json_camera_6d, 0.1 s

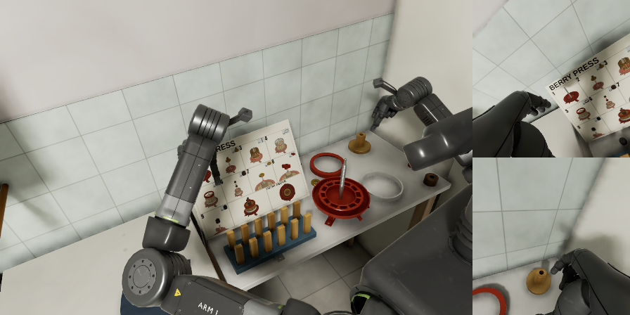R 502 -135 1171, -26 67 69, 33 -61 72, 46, tips 15 5 124, 16 88 125, 6 44 74, -10 40 66, -21 39 60. L -79 29 853, 10 78 62, 54 48 -69, 96, tips 15 12 123, 21 -106 124, 4 -106 125, -13 -107 122, -28 -104 102. Base. Camera 883, -10 -78 -62
{"right": {"position": [0.502, -0.135, 1.171], "rotation": [-0.908, -0.415, 0.065, 0.332, -0.614, 0.716], "gripper": 0.046, "thumb": [0.015, 0.005, 0.124], "index": [0.016, 0.088, 0.125], "middle": [0.006, 0.044, 0.074], "ring": [-0.010, 0.040, 0.066], "little": [-0.021, 0.039, 0.060]}, "left": {"position": [-0.079, 0.029, 0.853], "rotation": [0.834, -0.409, 0.370, 0.541, 0.479, -0.691], "gripper": 0.096, "thumb": [0.015, 0.012, 0.123], "index": [0.021, -0.106, 0.124], "middle": [0.004, -0.106, 0.125], "ring": [-0.013, -0.107, 0.122], "little": [-0.028, -0.104, 0.102]}, "base": [0.000, 0.000, 0.000]}

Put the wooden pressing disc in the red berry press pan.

{"right": {"position": [0.505, -0.148, 1.221], "rotation": [-0.893, -0.439, 0.103, 0.380, -0.609, 0.696], "gripper": 0.037, "thumb": [0.015, 0.011, 0.124], "index": [0.016, 0.083, 0.125], "middle": [0.006, 0.044, 0.074], "ring": [-0.011, 0.040, 0.067], "little": [-0.021, 0.039, 0.060]}, "left": {"position": [-0.080, 0.029, 0.854], "rotation": [0.834, -0.409, 0.370, 0.541, 0.480, -0.690], "gripper": 0.096, "thumb": [0.015, 0.012, 0.123], "index": [0.021, -0.106, 0.124], "middle": [0.004, -0.106, 0.125], "ring": [-0.013, -0.107, 0.122], "little": [-0.028, -0.104, 0.102]}, "base": [0.000, 0.000, 0.000]}
